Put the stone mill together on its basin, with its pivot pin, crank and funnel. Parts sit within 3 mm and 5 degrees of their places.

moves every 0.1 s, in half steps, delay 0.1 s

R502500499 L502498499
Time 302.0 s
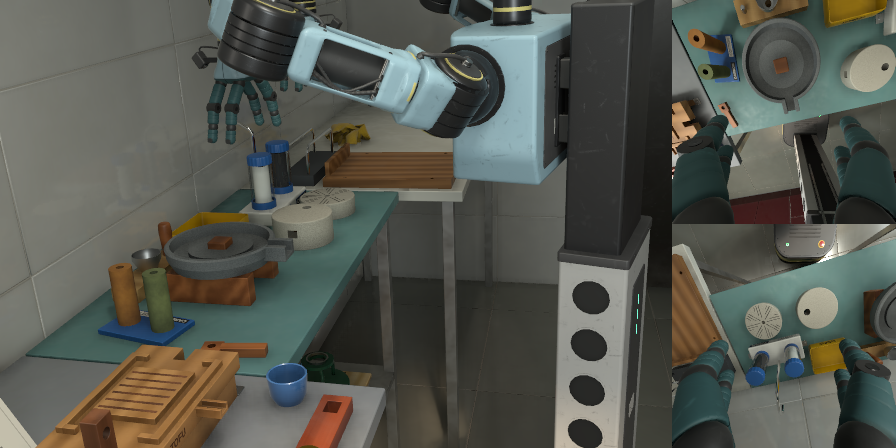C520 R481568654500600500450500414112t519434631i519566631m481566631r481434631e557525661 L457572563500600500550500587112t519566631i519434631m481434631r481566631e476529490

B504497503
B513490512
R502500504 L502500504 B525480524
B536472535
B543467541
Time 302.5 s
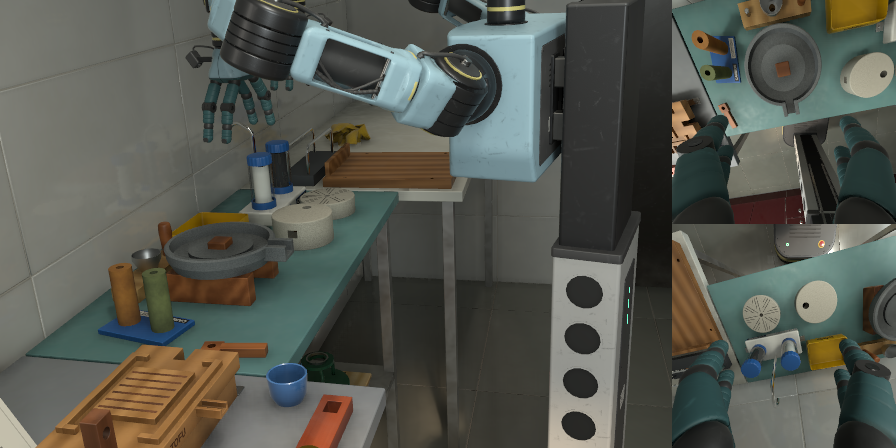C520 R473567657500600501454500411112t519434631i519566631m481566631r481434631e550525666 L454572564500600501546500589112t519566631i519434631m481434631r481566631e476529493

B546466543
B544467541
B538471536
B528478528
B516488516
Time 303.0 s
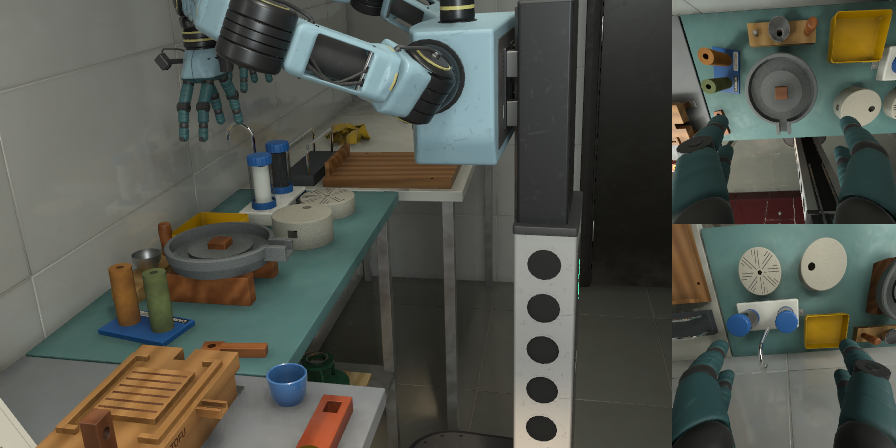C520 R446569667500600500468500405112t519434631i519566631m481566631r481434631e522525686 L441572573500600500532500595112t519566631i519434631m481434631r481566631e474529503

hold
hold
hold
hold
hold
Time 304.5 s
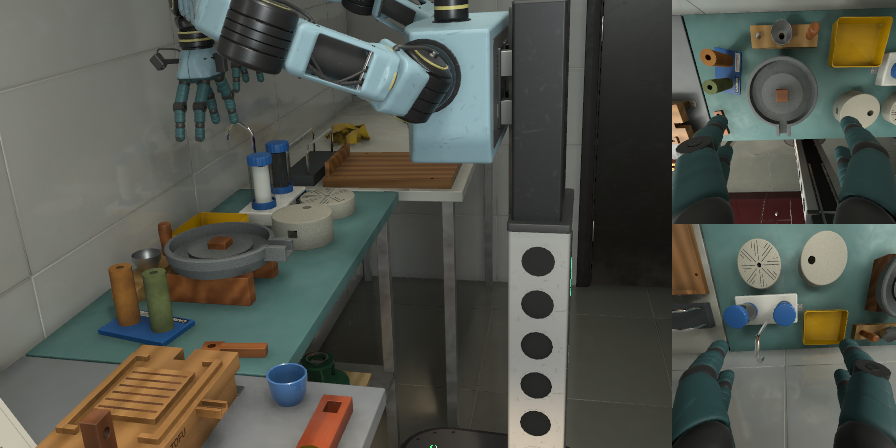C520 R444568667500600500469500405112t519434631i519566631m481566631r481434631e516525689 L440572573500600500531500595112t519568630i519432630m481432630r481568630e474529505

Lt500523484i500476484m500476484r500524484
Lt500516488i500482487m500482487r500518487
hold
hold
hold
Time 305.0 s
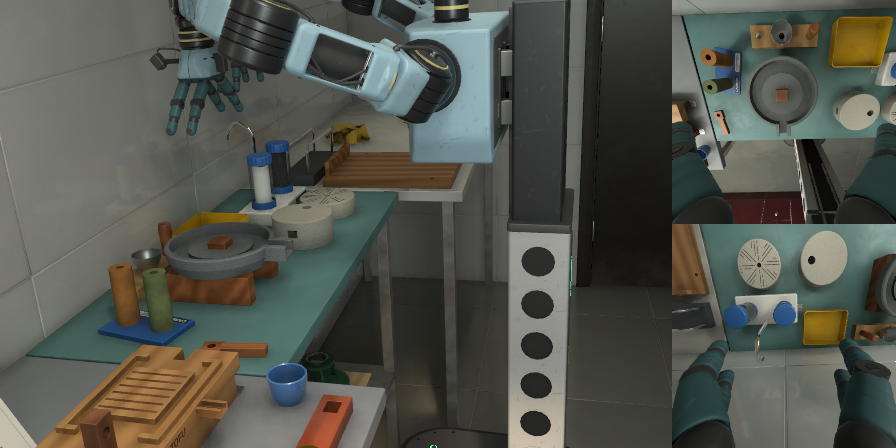C520 R444568667500600500469500405112t519434631i519566631m481566631r481434631e516525689 L440572573500600500531500595112t519594613i519406613m481406613r481594613e474529505

R509506509500496500500t500504500i500496500m500496500r500504500 L507504510500496500500t500494504i500505503m500505503r500495503
R518516520501492502500t500512500i500488500m500488500r500512500 L512512521500490500500t500487508i500513508m500513508r500487508
R532534540501484502500t500512500 L523526545499478498500t500487509
R547550558499474503500t500511500i500489500m500489500r500511500 L533540566499466498500t500487508i500513508m500513508r500487508
R564568576499462503500t500510499i500490499m500490499r500510499 L546556591499454498500t500488508i500512508m500512508r500488508
R582584586500452504500t500503501i500495501m500495501r500505501 L553568610501444497500t500486508i500512508m500512508r500488508
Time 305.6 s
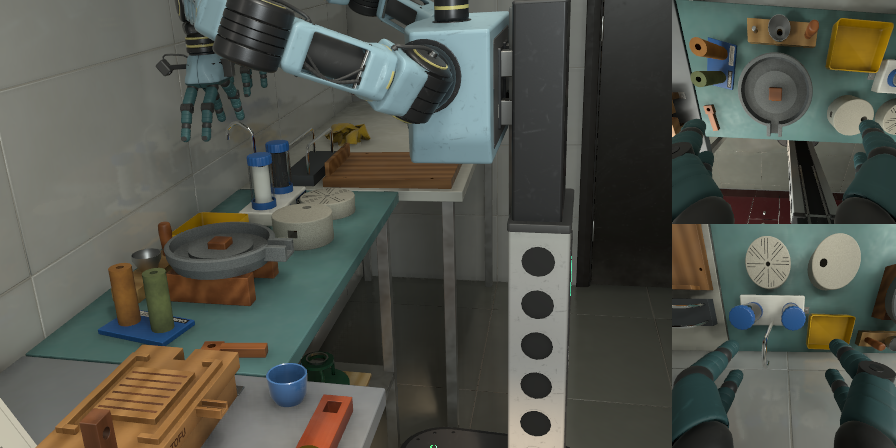C520 R448573672499600500477500403091t519447631i519554632m481554632r481446632e521527696 L443576579501600500520500598112t519579623i519418621m481418621r481582621e472529509

R599594584500442504500t500512500i500481500m500481500r500519500 L561576622501438497500t500488505i500512507m500512507r500488507e469494596
R608598576500434504500t500503500i500496500m500496500r500504500 L562580625501434497500t500488503i500512505m500512505r500488505e473496607
R614600560500426504500t500512499i500483499m500483499r500517499 L563580627503434497500t500489501i500512503m500512503r500488503e479500616
R613604545500422504500t500497499i500505499m500505499r500495499 L562582625503434497500t500487500i500510501m500510501r500490501
R607606526499418503500 L562582625505434497500t500488500i500513501m500513501r500487501
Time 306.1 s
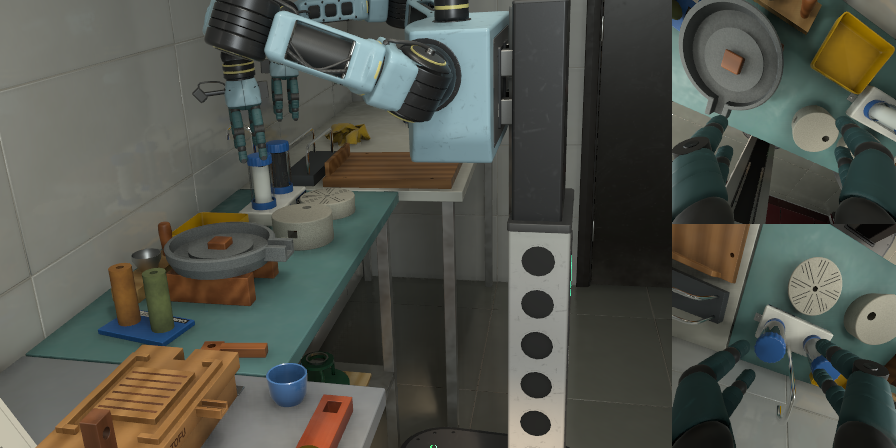C520 R467593690495600499521500402066t519458631i519540632m481540632r481460632e543539714 L454592604503600500475501597108t519560631i519436631m481436631r481564631e466528529

R596604513499416503500 L562582625505434497500t500490500i500512500m500512500r500488500
R585606498498416501500t500497500 L560584624505434497500t500495500i500512500m500512500r500488500
R574604492498418501500 L559584623505434497500t500496500i500505501m500505501r500495501
R560600487498426501500 L558588621505436497500t500487500i500517501m500517501r500482501
R548588489498438501500 L556588615506440499500t500497500i500504500m500504500r500496500
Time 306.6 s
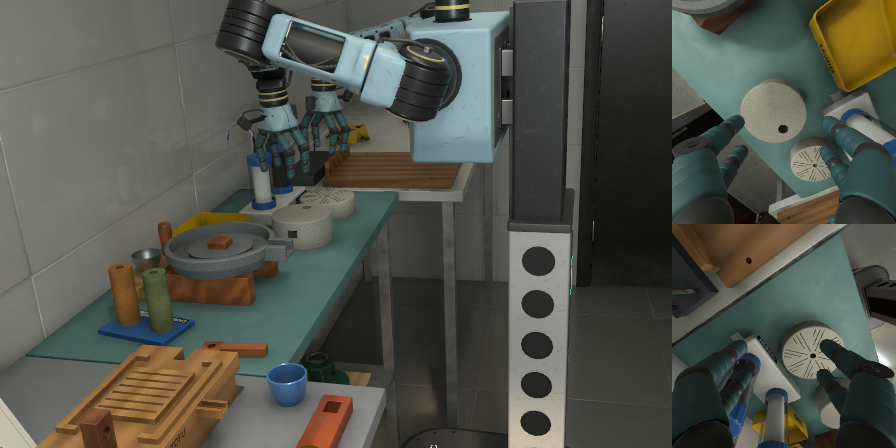C520 R488616693494600494574500432075t519454631i519545631m481545631r481455631e563551719 L467610632505600503432501574079t519546631i519452631m481452631r481548631e466533556

R533568489498456501500 L551584600504448500500t500493500i500514499m500514499r500486499
R521548493500474500500 L541576580504456500500t500507500i500495499m500495499r500505499
R511526495500488500500 L530560555504470500500
R505510496 L517544532504482500500
L507524515
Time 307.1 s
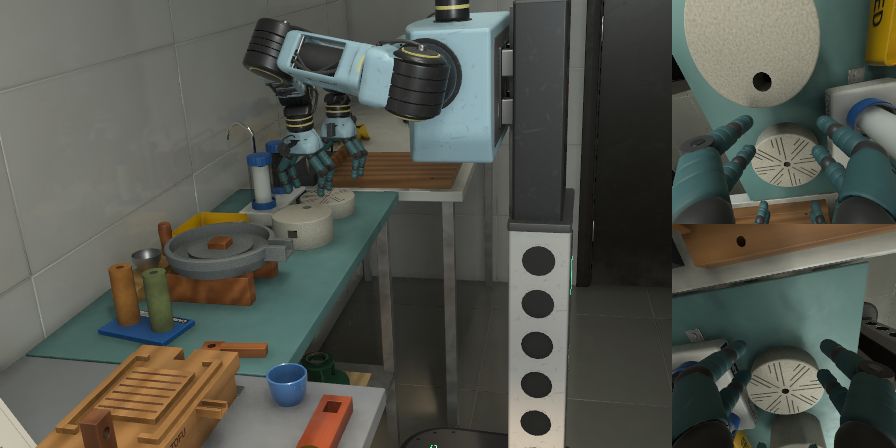C520 R494631692496600492591500459075t519454631i519545631m481545631r481455631e566555719 L477628652504600506410501544070t519544631i519458632m481458632r481542631e473544577

L502510504503496501500
hold
Lr500501500
hold
hold
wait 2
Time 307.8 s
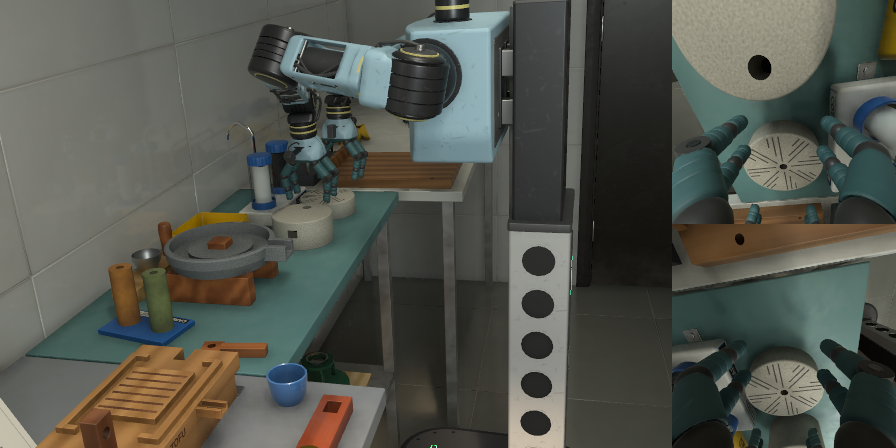C520 R495631692496600492591500459075t519454631i519545631m481545631r481455631e566555719 L478631654504600508409500541075t519546631i519454631m481454631r481546631e474546579

R501496497 L502498495
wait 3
L501498497
hold
hold
R500510496 L501508497
R499522494 L501522497
R499538494e482500499 L501538497
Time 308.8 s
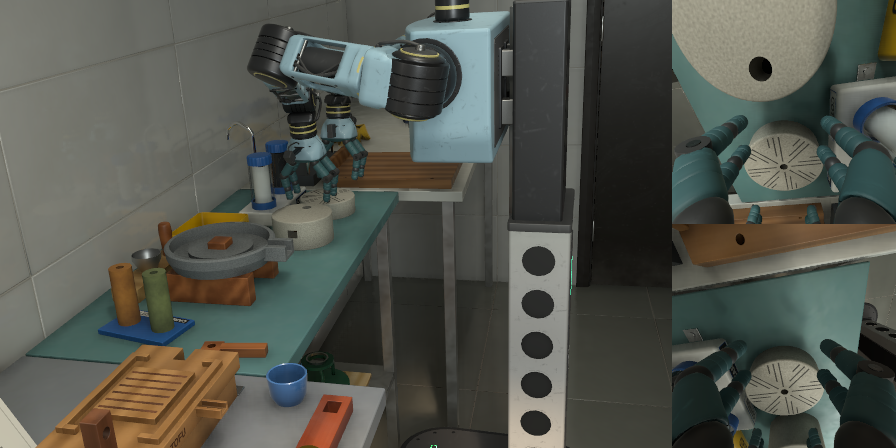C520 R494631691496600492591500459075t519454631i519545631m481545631r481455631e566555719 L478631654504600508409500541075t519546631i519454631m481454631r481546631e474546579

R500548496e478500501 L501548497e501540506
R503546497 L501546497e500542504
R501534497 L502536499e499542503
R499518489 L504520505e503530505
R497508484e485506500 L510508511e508528507
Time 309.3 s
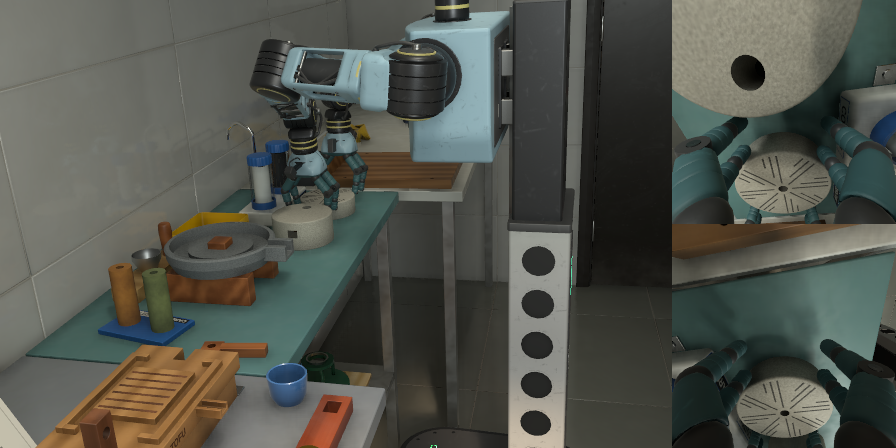C520 R494640691497600492591500459075t519454631i519545631m481545631r481455631e562555719 L478640654504600508409500541076t519546631i519454631m481454631r481546631e474553580

R493502481e483506501 L509500515
R493500481e485504500 L509498515
R493498481e485500500 L509498514
R493498481e485500500 L511498515
R493498481e485500500 L511498515m500504500
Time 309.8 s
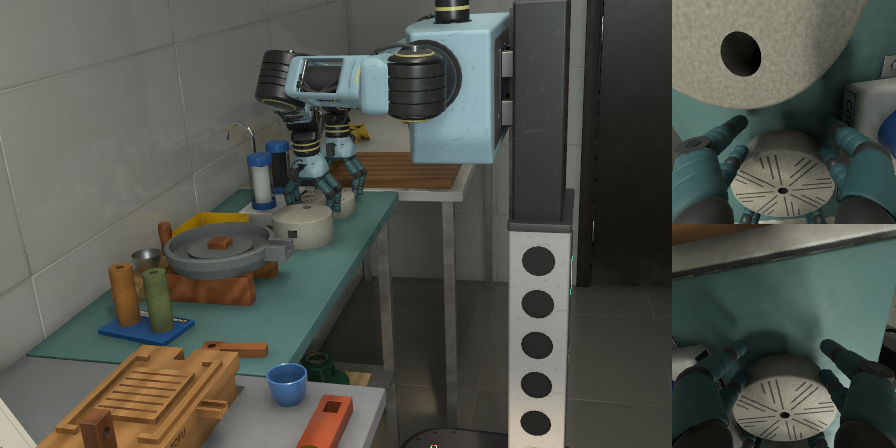C520 R493641688497600492591500459075t519454631i519545631m481548631r481451631e560556719 L479641657503600507409500541076t519546631i519454631m481451631r481548631e475557582

R493498481m500495501r500505501e487500500 L510498513m500506500r500496500
Rr500506501e489500501 Lm500508501r500494501
Rm500492501r500508501 Lm500510501r500492501
Rm500490501r500509501 Lm500511501
Rm500489501r500511501 Lm500513501r500490501
Rm500488501r500512501 Lm500514501r500489500
Rm500486501r500513501 Lm500515501r500488500
R496496486m500485501r500514501 L510496511m500516501r500487500
R495494485m500484501r500515501 L510494511m500518501r500487501
R494492483m500483501r500516501 L510492513m500519501r500486501
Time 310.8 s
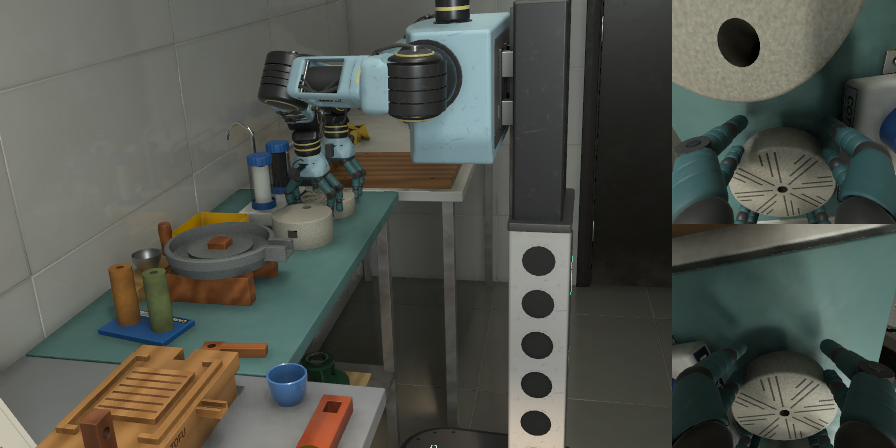C520 R493642688497600493591500459075t519454631i519545631m481552630r481448630e559556719 L479642658503600507409500541076t519546631i519454631m481447630r481551630e476558583

R494490483m500482501r500517501 L510488513m500520501r500485501
R495488485m500481501r500518501 L512486512m500521501r500484501
R496486482m500480501r500519501 L511484510m500522501r500483501
R496482482m500480500r500521500 L513484509m500523500r500481501
R498482481m500479500r500522500 L513482509m500523500r500480501
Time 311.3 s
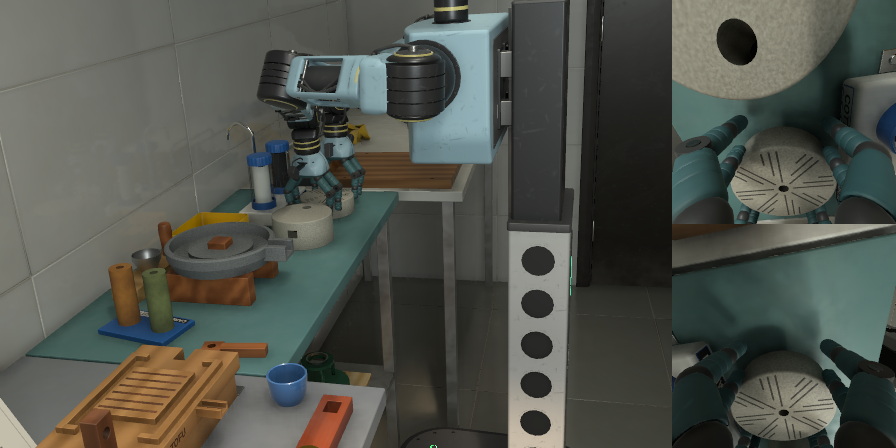C520 R492641688497600493591500459075t519454631i519545631m481550631r481448631e559556719 L479641658503600506409500541076t519546631i519454631m481449631r481552630e476557583

R496480482m500478500r500524500 L513480509m500524500r500478501
R496476482r500525500 L511474510m500525500r500477500
R493462479496498502500m500477499r500526499 L510462507m500526499r500476500
R492446473496496502500m500476499r500527499 L509446500504498500500m500526499r500475500
R485430458m500475499r500528499 L504430485504496500500m500527499r500474499
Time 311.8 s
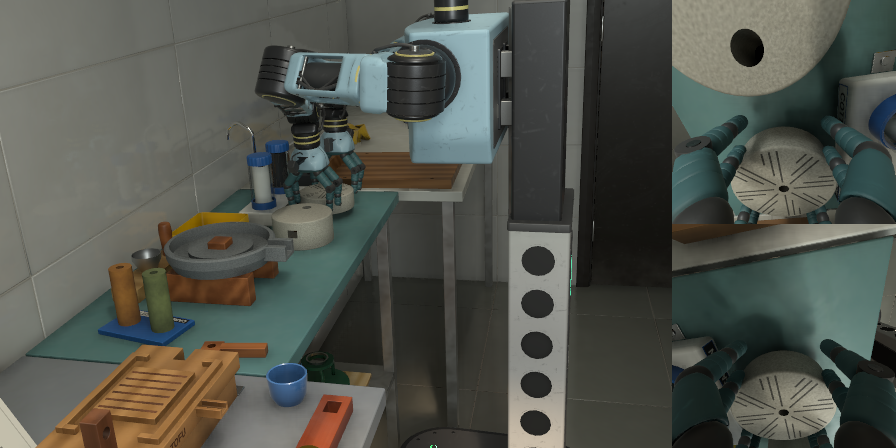C520 R492637687497600493591500459075t519454631i519545631m481550631r481448631e560555719 L479637657503600506409500541076t519546631i519454631m481450631r481552631e475555582

R478418442499494503500m500474499r500529499 L496416469m500528499r500473499
R467414425r500530498 L486414451505496497500m500529499r500472499
R461418410m500473498r500531498 L478418438m500530498r500471498
R456428399m500472498r500532498 L471428428r500470498
R454442391m500471498r500533498 L467440420m500531498r500469498
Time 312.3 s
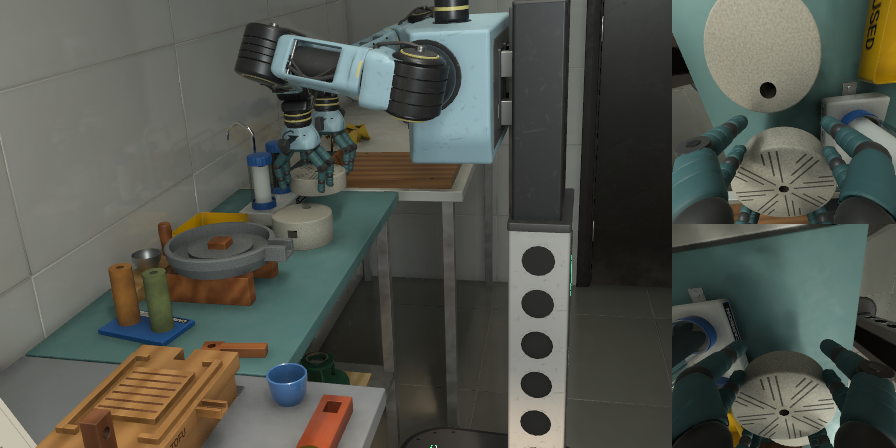C520 R487622677497600494592500461075t519454631i519545631m481551631r481449630e555551718 L474622646502600507408500539076t519546631i519454631m481450631r481552631e469544571

R452452388m500470497r500533497e402466468 L465450415m500532497r500468497
R453462383495500503500m500469497r500534497e397470459 L463460411m500533497r500467497
R451468380m500468497r500535497e399472454 L461468410r500466497
R451474380495502503500m500467497r500536496e400478445 L461474410502502499500m500534496r500465496
R451478380r500537496 L461478410m500535496
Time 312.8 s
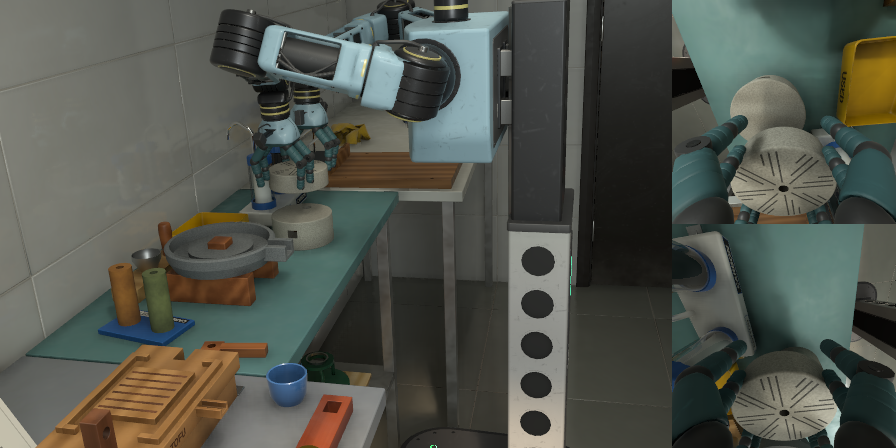C520 R478614656497600494592500461075t519454631i519545631m481551631r481449630e536545712 L465614625503600507408500539076t519546631i519454631m481450631r481551631e463537550

R451480380496502502500m500466496r500538496 L461480410504502498500m500536496r500464496
R451482380m500465496r500538495 L462482408504502498500m500537496r500463496
R450482378m500464496r500539495 L462482408m500538495r500462495
R450484378495502504500m500463495r500540495 L462484408503502501500
R451484380m500462495r500541494 L460486408m500539495r500461495
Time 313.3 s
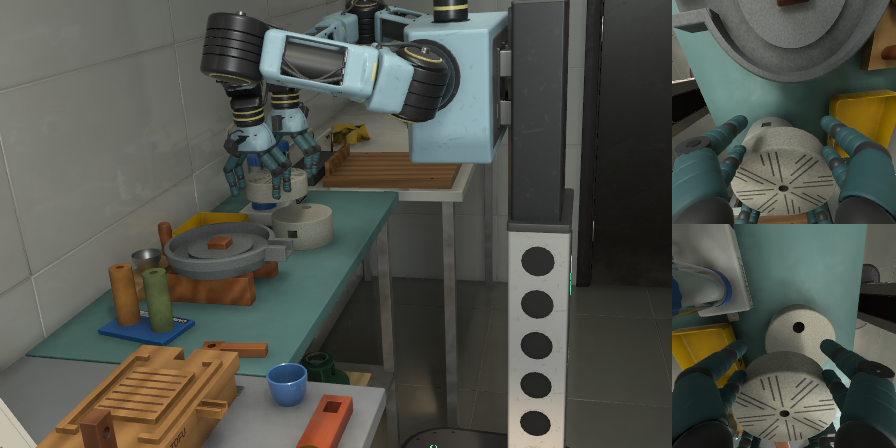C520 R468612634498600494592499460075t519454631i519545631m481551631r481449630e517543698 L454612603503600507408500540076t519546631i519454631m481450631r481551631e463536529

R451486380 L461488410503502501500e522504419
R451486380495502503500m500461494r500542494 L461488410504502498500m500540494r500460494
R451488380 L461490410r500459494
R450490382m500460494r500543494 L461490410
R450492382m500459494 L463494411m500541494r500458494
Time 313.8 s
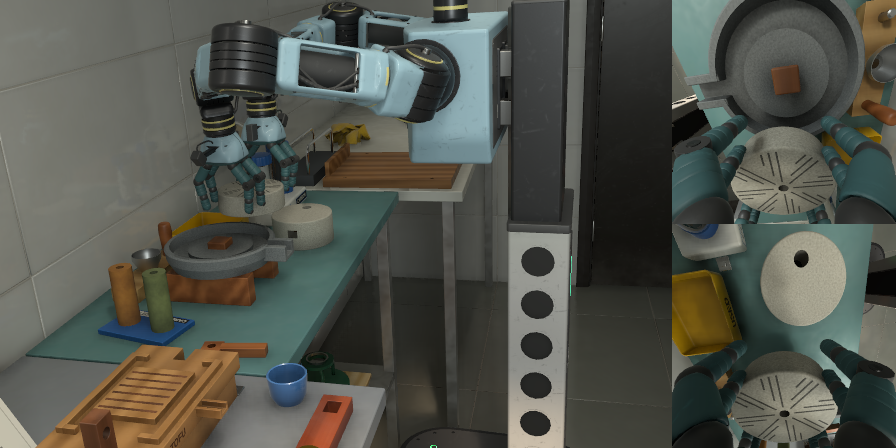C520 R457611611498600494591499459075t519454631i519545631m481551631r481450631e503543679 L443611581504600507409500542076t519546631i519454631m481450631r481551631e468538509

R451494384r500544493 L461496412
R451496390m500458494 L465498419m500542494r500457494
R457498403495498504500r500545493 L471500432e523510465
R466500421m500457494 L479502450503498501500r500456494
R476500443495498504500r500546493 L489502472m500543494
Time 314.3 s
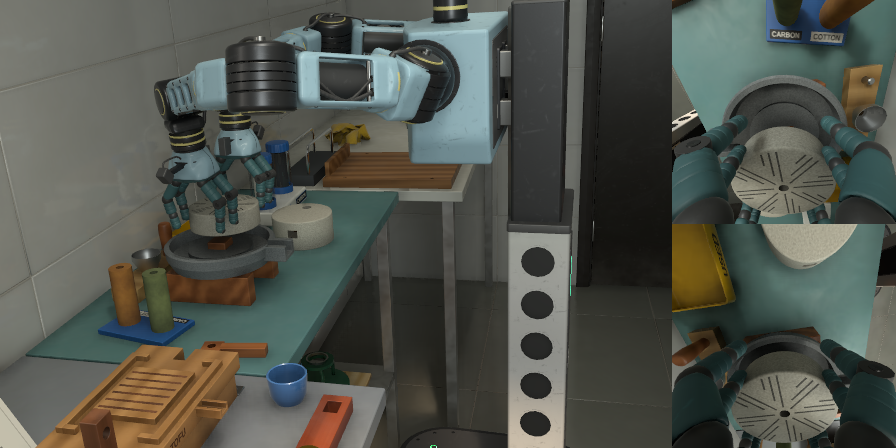C520 R447613591498600494591499459075t519454631i519545631m481551631r481450631e496547656 L434612561504600507409501541076t519546631i519454631m481450631r481551631e475543496

R487498462m500456493 L498498490m500543493r500455493
R494494477m500455493 Lm500544493
R499492483 Lr500454493
Rm500454493 L511492515
Lm500545493
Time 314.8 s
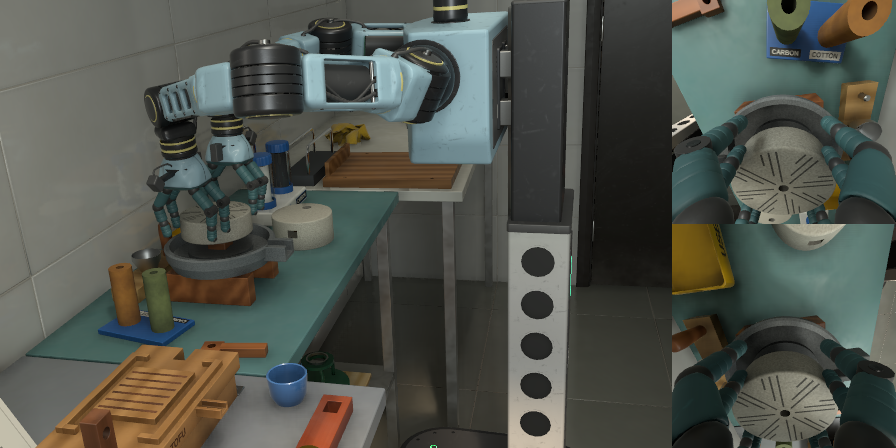C520 R445614587497600494592500460075t519454631i519545631m481551631r481450631e496549648 L431613556503600507408500540076t519546631i519454631m481450631r481550631e477544494

Rm500453492
Lm500546493
hold
R501494488 L513494518
R502496490 L514498520
R502502490496500502500 L514504520
R502506490 L513506518504500500500
R501508488 L513510518
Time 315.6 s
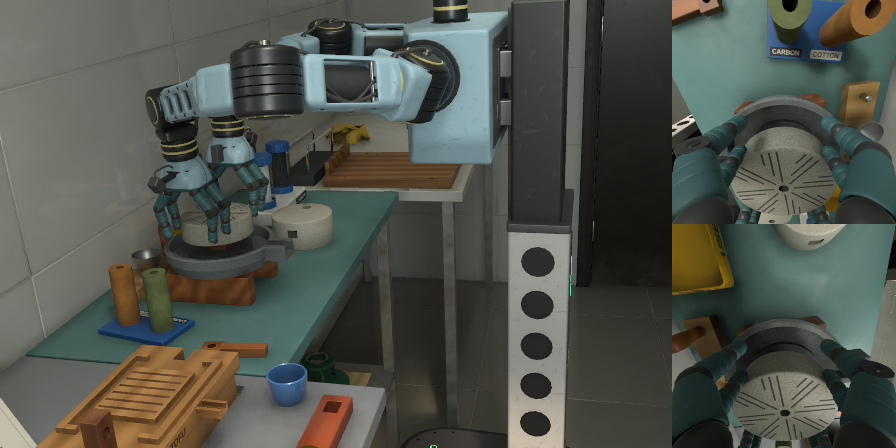C520 R445615587497600494592500460075t519454631i519545631m481551631r481450631e496550649 L432615556503600507408500540076t519546631i519454631m481450631r481551631e477544494

R501510488 L512510516
R501510488 L512512516
R501512488 L512514516
R501512488 L512514516
R500512487 L510512517
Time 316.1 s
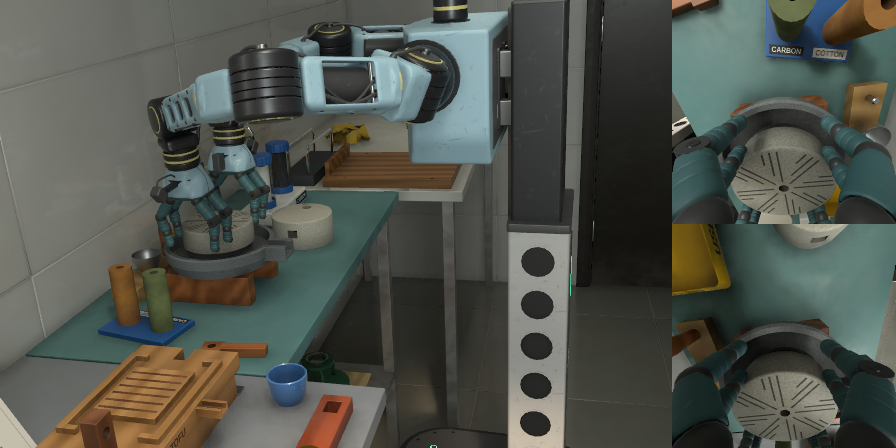C520 R445619587497600494592500460075t519454631i519545631m481551631r481450631e496552649 L432619556503600507408500540076t519546631i519454631m481450631r481551631e477545494

hold
L512498516
hold
R500498487
L509498515
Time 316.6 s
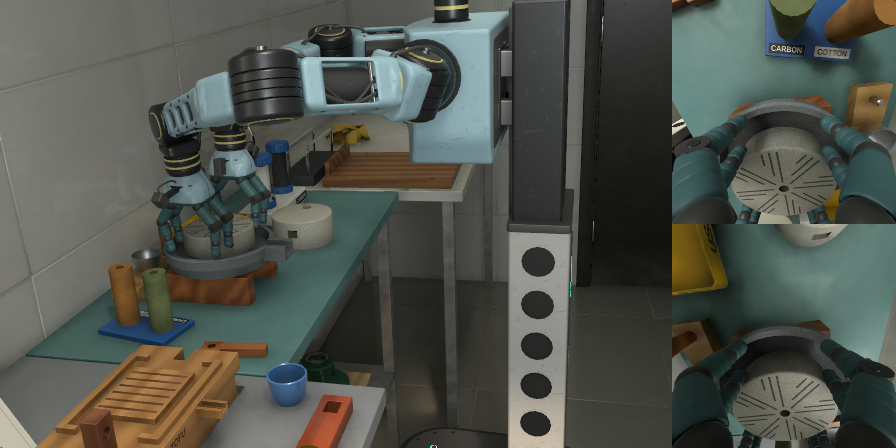C520 R445621587497600494592500460075t519454631i519545631m481551631r481450631e496553648 L432621556503600508408500540076t519546631i519454631m481450631r481551631e476546494

hold
R501498488t500487500i500513500m500464500r500535500 L510498513t500514500i500486500m500534501r500465501
R503498492t500485500i500518500m500470504r500529504 L509498509t500516500i500483500m500528504r500470504
R504498494t500486500m500473505r500527505 L506500504t500514499m500526505r500472505
R505500497m500476505r500525505 L502502499i500492499m500523504r500473504
R504504500i500503500m500479504r500523504 L502506495m500520503r500475503
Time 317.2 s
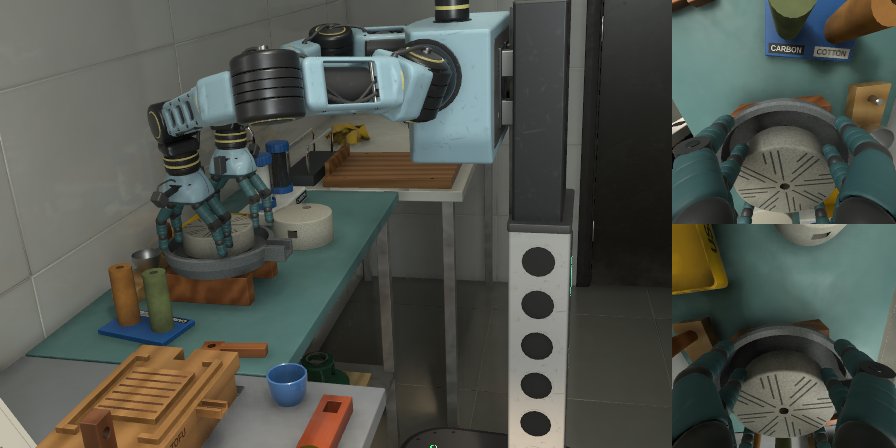C520 R445620587496600493592500460107t519439631i519562631m481550634r481448634e496552649 L432620556503600508408500540107t519562631i519439631m481451635r481553634e476546494

R505506502m500482503r500522503 L501506493t500501500m500516502r500477503
R505500502m500485502r500519502 L501502493m500513501r500482502
R505492502m500489501r500515501 L500492496m500508501r500486502
R506478504m500492500r500512500 L501478497m500504500r500490501
R507462506m500495500r500509500 L503460497m500500499r500495500
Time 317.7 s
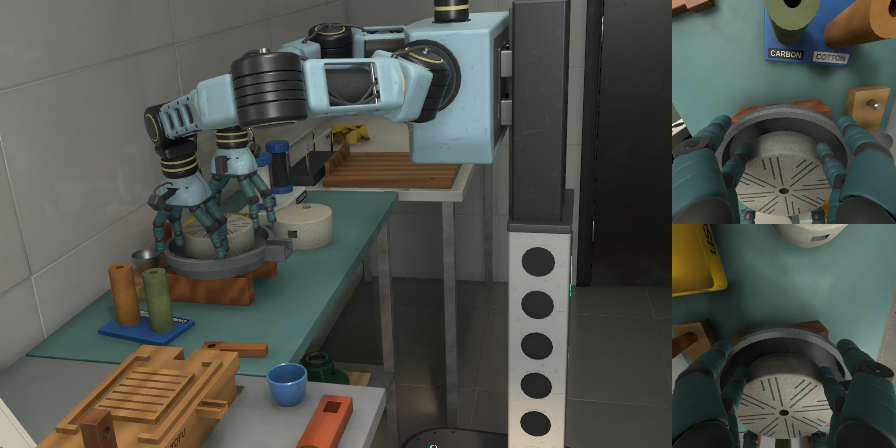C520 R446620588497600493592500460110t519437631i519563631m481548636r481451636e496552650 L431620554503600509408500540110t519563631i519437631m481455636r481545637e477546493

R508452507m500499499r500504499 L505454496m500495499r500501499
R507458506m500503499r500499499 L505458496m500491498r500506498
R506472504m500508497r500495498 L504472498m500486496r500510497
R502486504m500514496r500485497 Lm500486496r500515496
Rm500514496r500484496 Lm500489497r500514496
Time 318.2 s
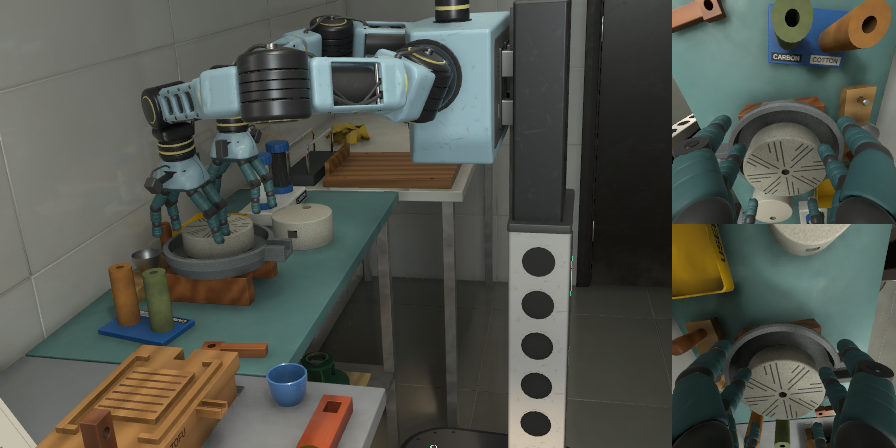C520 R446613589496600493592500460110t519437631i519563631m481550635r481452635e496548652 L431613553503600509408499540110t519563631i519437631m481446634r481550635e479545491

Lr500511497
Rr500493498 Lm500497499
hold
hold
hold
R504500505 L502498504
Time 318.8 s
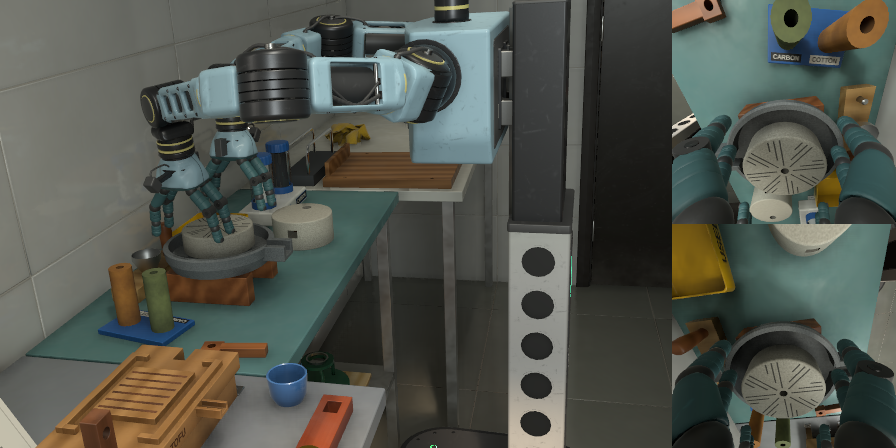C520 R446612589497600493592500460110t519437631i519563631m481562631r481438631e496548652 L431613553503600509408499540110t519563631i519437631m481437631r481563631e479545491

hold
L504498505
L503498503
R503498503
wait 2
R510496511t500511500i500490500m500490500r500510500 L501494502t500489500i500511500m500510500r500490500
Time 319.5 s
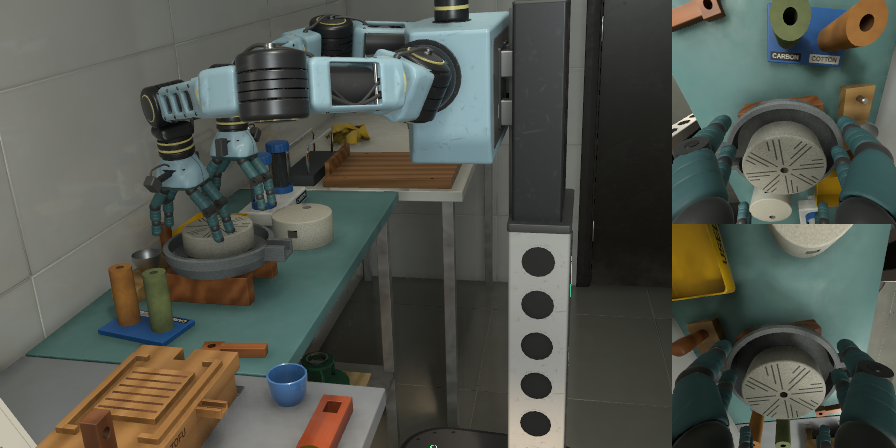C520 R446612589497600493592500460110t519437631i519563631m481562631r481437631e496548653 L431613554503600509408499540110t519563631i519437631m481437631r481563631e478545492

R520494524500502500500t500512500i500488500m500489500r500511500 L496490502500496500500t500488500i500512500m500511500r500488500
R539498550500506500500t500511500i500489500m500489500r500511500 L485486505500492500500t500488500i500512500m500511500r500489500
R556506578500508500500t500504499i500490499m500491499r500510499 L472486506500488500500t500489500i500511500m500510500r500489500
R575514604500510500500t500504500i500496500m500496500r500503500e530478618 L458488509498482501500t500488500i500512500m500510500r500489500e479486530
R588522623499514498500t500504500i500496500m500496500r500504500e545480631 L444490508498476501500t500488500i500512500m500511500r500489500e472484539
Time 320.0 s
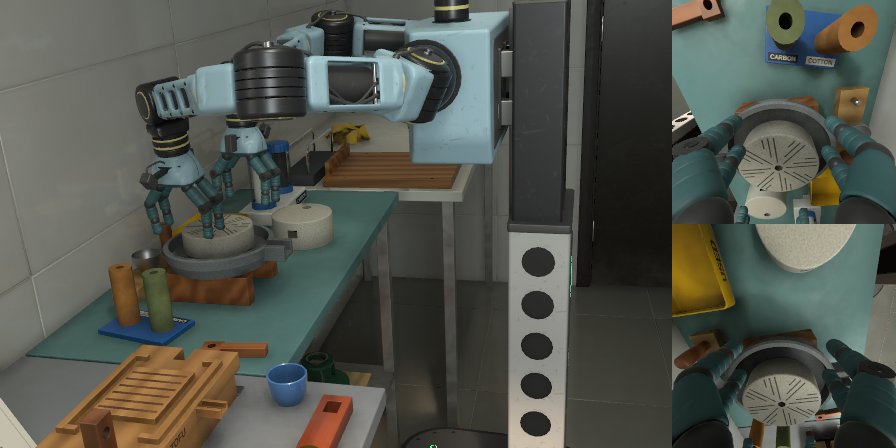C520 R451612596496600493591501458085t519450631i519551631m481550631r481450631e497546663 L428611554503600509407499537082t519549631i519450631m481449632r481550631e477544493

R595526630499514498500t500504500i500496500m500496500r500504500 L430492510498468501500t500488500i500511500m500510500r500489500
R597530634499516498500t500509500i500487500m500487500r500513500 L420496513498464501500t500488500i500511500m500511500r500489500
R598532635501516497500t500503500i500496500m500496500r500503500 L415508515496460502500t500488500i500512500m500511500r500489500
R596534632501514497500t500499500i500502500m500502500r500498500 L416520519495458503500t500488500i500512500m500511500r500488500
R589536620501512497500t500496500 L425538524493458503500t500495500i500512500m500512500r500488500
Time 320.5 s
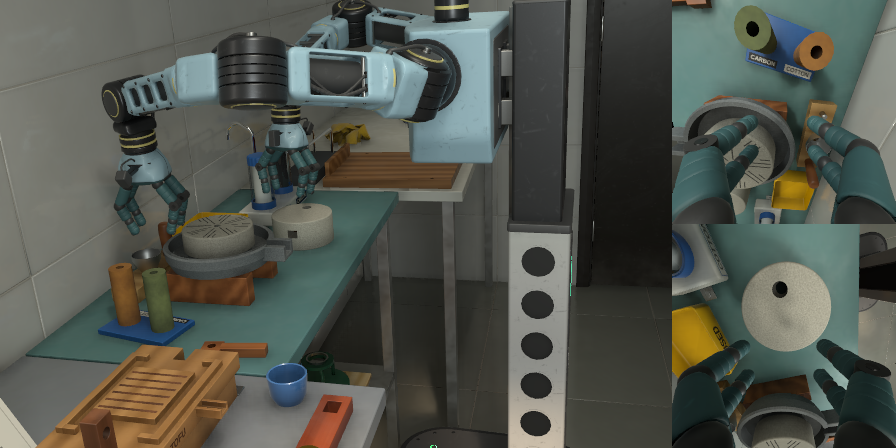C520 R470618623494600492586501448067t519458631i519541631m481541631r481459631e511543692 L413610556502600508401501515047t519530631i519467631m481465632r481534632e470542503

R578536601501512497500 L437552525492460502500t500495500i500506500m500511500r500494500
R556532573 L450560525492466502500i500505500m500507500r500494500
R537528547501506497500 L462562522492472502500t500497499i500503499m500503499r500496499
R520518524 L474556516493478503500t500494498i500509497m500508497r500490497
L484548512495484503500t500499500i500501500m500501500r500498500
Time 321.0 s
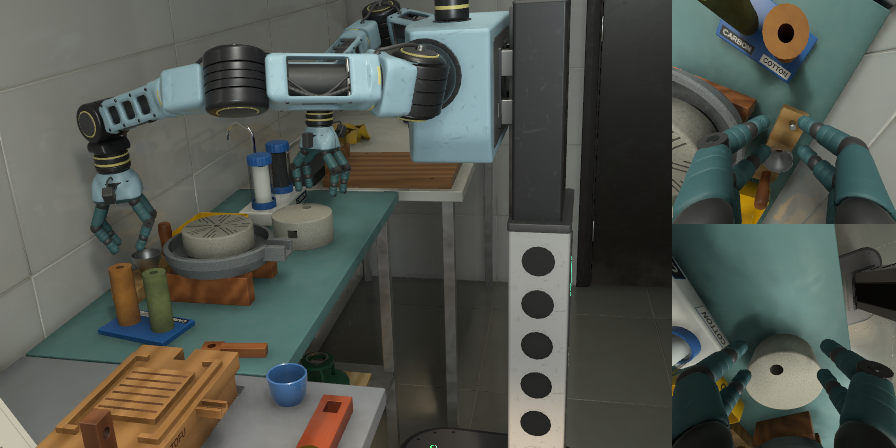C520 R484625643495600493581500442076t519454631i519546631m481546631r481454631e528546708 L399621561501600503401501487027t519521631i519478631m481477632r481523632e462548520

L492534506496490502500t500501500
R503500501500500500500 L495522504t500503501m500498501r500503501
L499512503
hold
hold
